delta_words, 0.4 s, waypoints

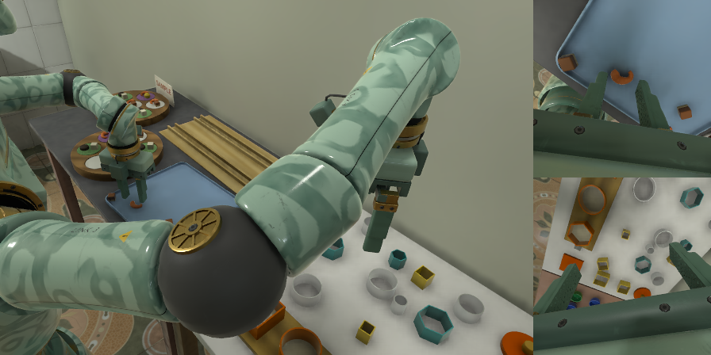R 158 339 392, 0 100 0, 13 0 99, 110. L -293 593 714, 0 100 0, 96 0 -26, 36. Base. Camera 634, 3 59 81, 100 -5 0

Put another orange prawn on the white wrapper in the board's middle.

R right 0 L right 1 down 23 away 1 cw 1 B500500500
